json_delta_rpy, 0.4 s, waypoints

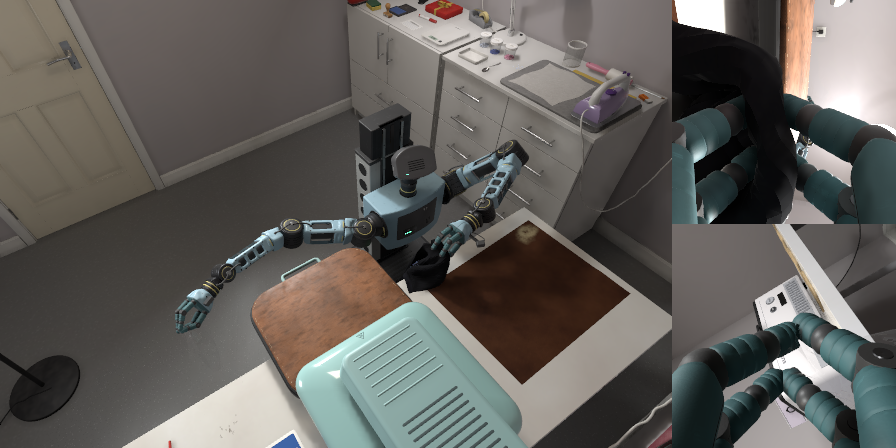R 124 -965 797, 48 -88 -7, 41 29 -87, 0, tips 16 4 128, 19 12 134, -19 4 132, -19 -5 132. L 383 -144 850, 9 -98 -20, 2 -20 98, 1, tips 18 0 128, 19 -16 129, -19 -18 130, -19 0 128. Camera 995 -825 1991, -59 31 -74, 53 85 -7

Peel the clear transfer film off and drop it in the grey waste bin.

{"right": {"position": {"x": -0.1, "y": -0.1, "z": -36.8}, "thumb": {"thumb_x": 2.2, "thumb_y": 15.6, "thumb_z": -10.9}, "index": {"index_x": 0.0, "index_y": -41.8, "index_z": -28.8}, "middle": {"middle_x": 0.0, "middle_y": -36.4, "middle_z": -27.8}, "ring": {"ring_x": 0.0, "ring_y": 34.5, "ring_z": -26.1}}, "left": {"position": {"x": 0.4, "y": 0.3, "z": -0.8}, "rotation": {"roll": -0.1, "pitch": 0.0, "yaw": 0.1}, "thumb": {"thumb_x": 0.0, "thumb_y": -15.4, "thumb_z": -9.4}, "index": {"index_x": 0.0, "index_y": 28.1, "index_z": -15.0}, "middle": {"middle_x": 0.0, "middle_y": 29.3, "middle_z": -15.6}, "ring": {"ring_x": 0.0, "ring_y": -25.4, "ring_z": -18.3}}}
